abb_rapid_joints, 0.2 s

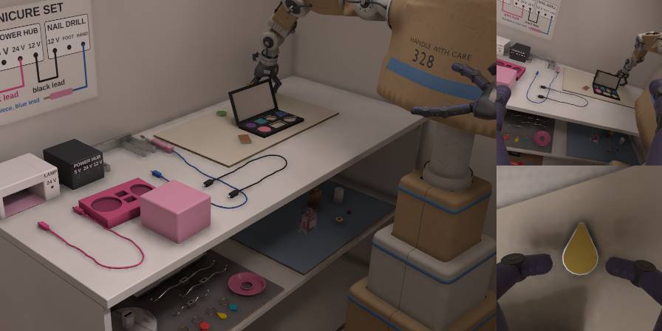R joints 10 87 -132 49 31 19 -58, -64 -810 28, -4 -24 -97, -98 18 0, 45, tips 0 -31 130, 0 30 131. L joints 77 74 -80 122 -8 38 -167, 341 137 422, 6 -100 -7, -92 -8 38, 126, tips 0 75 146, 0 -74 147. Torso joints 561. Base. Camera 1426 796 845, -60 -67 -45, -75 66 3
T_ROB_R: MoveAbsJ [9.8,86.9,-132.2,48.9,30.6,18.8,-58.4], vmax, fine, tool0;
T_ROB_R: g_MoveTo 44.5;
T_ROB_R: Set_thumb [0.0,-30.9,130.3];
T_ROB_R: Set_index [0.0,30.2,130.5];
T_ROB_L: MoveAbsJ [77.4,74.3,-80.5,122.5,-8.0,38.2,-166.5], vmax, fine, tool0;
T_ROB_L: g_MoveTo 126.1;
T_ROB_L: Set_thumb [0.0,74.6,146.0];
T_ROB_L: Set_index [0.0,-74.1,146.5];
Set_torso [560.9];
Set_base [0.0,0.0,0.0];

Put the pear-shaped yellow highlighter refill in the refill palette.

T_ROB_R: MoveAbsJ [-2.5,84.3,-119.9,45.3,30.4,19.5,-57.2], vmax, fine, tool0;
T_ROB_R: g_MoveTo 44.4;
T_ROB_R: Set_thumb [0.0,-31.0,130.2];
T_ROB_R: Set_index [0.0,30.3,130.4];
T_ROB_L: MoveAbsJ [77.4,74.3,-80.4,122.5,-8.0,38.3,-166.5], vmax, fine, tool0;
